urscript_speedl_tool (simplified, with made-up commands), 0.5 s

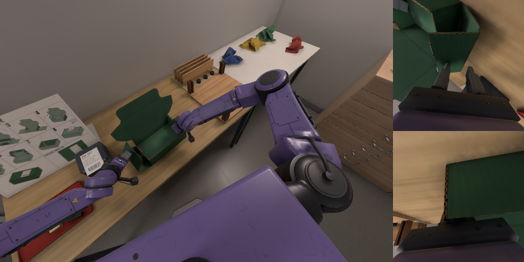R -115 667 451, -38 83 42, -70 4 -71, 14. L -327 615 242, -9 68 73, -58 55 -59, 38. Base. Camera 692, 0 84 54, 100 0 0

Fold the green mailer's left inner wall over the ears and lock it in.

right: speedl(in_tool([0.000, 0.000, 0.000, 0.00, 0.00, 0.00]), a=5)
right: rq_move(225)
left: speedl(in_tool([0.008, -0.022, 0.010, 0.08, 0.00, -0.04]), a=5)
left: rq_move(151)
set_base([0.000, 0.000, 0.000])
